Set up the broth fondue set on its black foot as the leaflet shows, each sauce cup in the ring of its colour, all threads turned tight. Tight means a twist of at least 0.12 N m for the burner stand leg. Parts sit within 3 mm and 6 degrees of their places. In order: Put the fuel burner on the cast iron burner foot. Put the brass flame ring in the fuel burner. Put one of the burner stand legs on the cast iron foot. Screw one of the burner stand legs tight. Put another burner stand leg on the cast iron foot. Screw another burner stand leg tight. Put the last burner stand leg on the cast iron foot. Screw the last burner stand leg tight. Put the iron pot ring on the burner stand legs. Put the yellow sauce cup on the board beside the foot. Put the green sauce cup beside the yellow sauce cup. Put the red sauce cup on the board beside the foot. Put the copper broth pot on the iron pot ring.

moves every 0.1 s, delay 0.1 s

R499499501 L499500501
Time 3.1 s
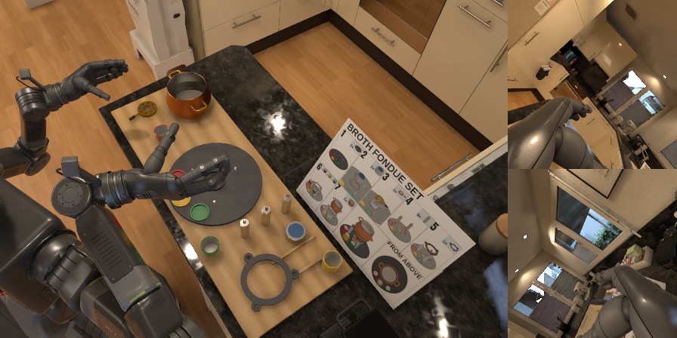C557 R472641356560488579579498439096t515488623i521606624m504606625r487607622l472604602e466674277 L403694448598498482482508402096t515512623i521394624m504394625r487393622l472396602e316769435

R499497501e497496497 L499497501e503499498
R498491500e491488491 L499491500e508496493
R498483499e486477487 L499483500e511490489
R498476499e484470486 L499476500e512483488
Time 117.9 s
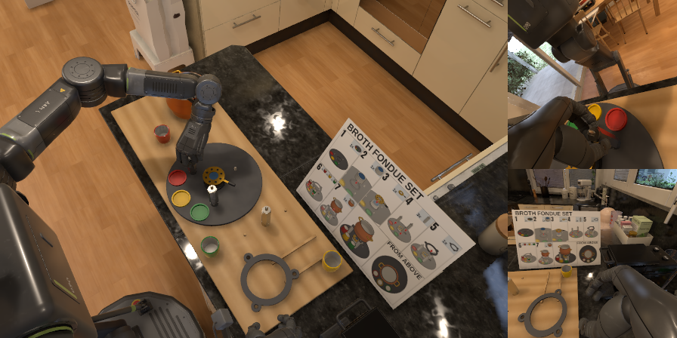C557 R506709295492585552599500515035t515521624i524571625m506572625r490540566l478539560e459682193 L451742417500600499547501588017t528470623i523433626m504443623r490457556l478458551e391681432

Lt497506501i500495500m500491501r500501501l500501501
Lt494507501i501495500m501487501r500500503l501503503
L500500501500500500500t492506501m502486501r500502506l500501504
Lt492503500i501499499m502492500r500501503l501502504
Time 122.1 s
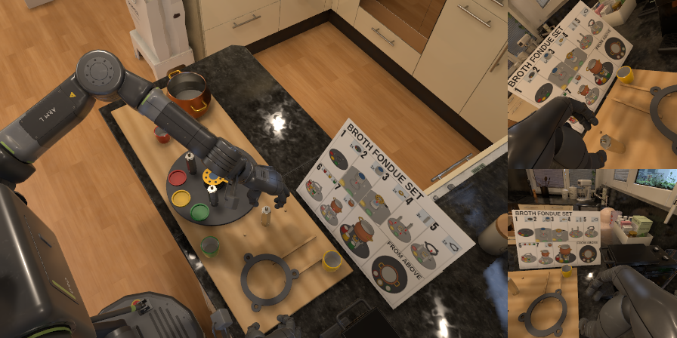C557 R506709295492585552599500515035t515521624i524571625m506572625r490540566l478539560e459682193 L506733376500600500400500494040t515480624i524426625m506426625r490460566l479461560e416655410

L499520500e502525506
L500521500500500500500t500497500i500502500m500502500e503528505
L500519500t500491500i500507500m500508500
L499514501t500488500i500511500m500512500
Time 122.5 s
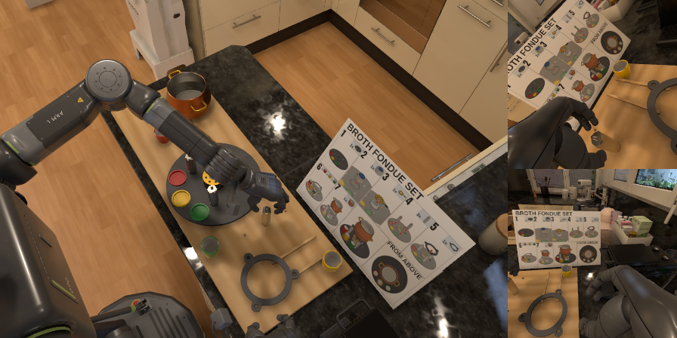C557 R506709296492585552599500515035t515521624i524571625m506572625r490540566l478539560e459682193 L506742376500600499400500494034t515477624i524428625m506428625r490460566l479461560e417665412

L499507500t500490500i500511500m500511500
Lt500497499i500501500m500501499
Lt501492497i499501499m500502498r500500498l500499498
Lt501487496i499503499m500504498r500500497l501500497
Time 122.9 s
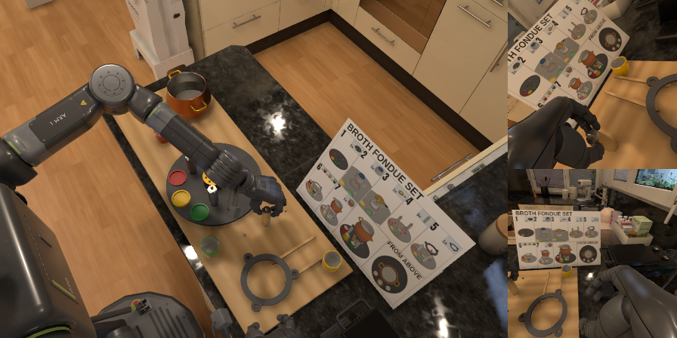C557 R506709295492585552599500515035t515521624i524571625m506572625r490540566l478539560e459682193 L506744376500600500400500494021t515470624i524435625m506435625r490460566l478461559e417666412

Li499505498m500506498l501499497
Li499506498r500500497l501499497
Li499507498m500507498r500500497
Lt500489497i499506499l500500498
Lr500500497l500500498
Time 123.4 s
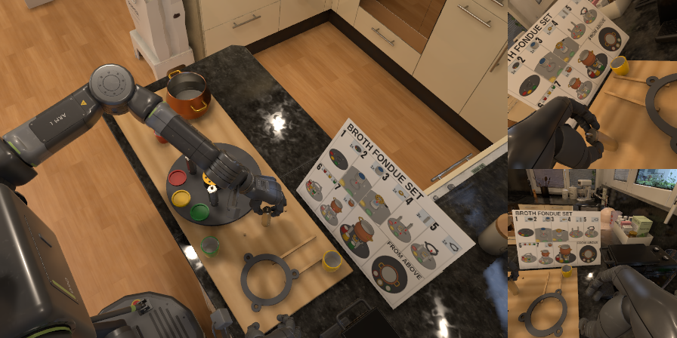C557 R506709295492585552599500515035t515521624i524571625m506572625r490540566l478539560e459682193 L506744376500600500400500494018t515469624i524435625m506436625r490460561l479460555e417666412

L498492501
L498480502r500499497l500499498
L495475508500494500500
L490480517500483500500
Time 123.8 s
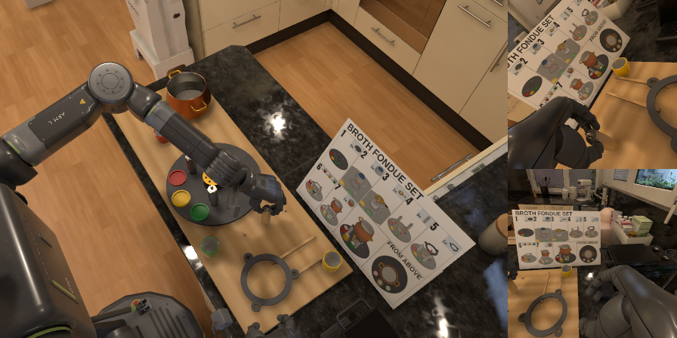C557 R506709296492585552599500515035t515521624i524571625m506572625r490540566l478539560e459682193 L506739377500600500400500493018t515469624i523435625m506436625r490459558l479459553e416663413

L486488525500474500500r500499498l500499498e493485503
L484493528500470500500
L483495529500468500500
L483496529500468500500r499498499
